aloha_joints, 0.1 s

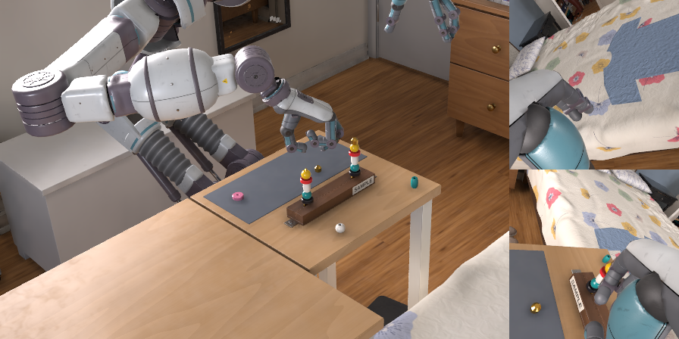R joints 83 87 -42 123 86 -58 7, 626 -388 95, 1 0 -100, 87 49 1, 13, tips 24 35 133, 26 82 135, 9 54 92. L joints 134 25 -75 105 65 -98 75, 744 -51 268, 0 0 -100, -100 0 0, 119, tips 22 14 152, 30 -130 154, 6 -130 154. Torso joints 287. Camera 1356 -1842 1058, -44 73 -52, 87 48 -7
[2.336, 0.441, -1.308, 1.836, 1.138, -1.713, 1.303, 1.00, 0.022, 0.014, 0.152, 0.030, -0.130, 0.154, 0.006, -0.130, 0.154, 1.446, 1.514, -0.740, 2.145, 1.507, -1.010, 0.118, 0.11, 0.024, 0.035, 0.133, 0.026, 0.082, 0.135, 0.009, 0.054, 0.092, 0.287]

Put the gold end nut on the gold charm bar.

[2.336, 0.441, -1.308, 1.836, 1.138, -1.713, 1.303, 1.00, 0.022, 0.014, 0.152, 0.030, -0.130, 0.154, 0.006, -0.130, 0.154, 1.408, 1.480, -0.761, 2.232, 1.381, -0.985, 0.250, 0.11, 0.024, 0.034, 0.133, 0.025, 0.082, 0.135, 0.009, 0.054, 0.092, 0.287]
